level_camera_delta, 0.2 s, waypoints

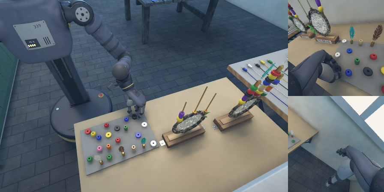R -515 327 170, 0 100 0, 41 0 -91, 96, tips 15 -12 123, 21 106 124, 4 106 125, -13 107 122, -28 104 102. L -36 618 386, -13 94 -31, -92 0 40, 12, tips 15 -27 124, 15 -66 126, 6 -43 74, -10 -40 66, -21 -39 59. Base. Camera 1362, 1 77 64, 100 -2 0

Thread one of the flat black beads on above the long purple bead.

R500500500t500500500 L500501500500500500488t499496499i500506498m500500500r500500499l500500500 B500500500
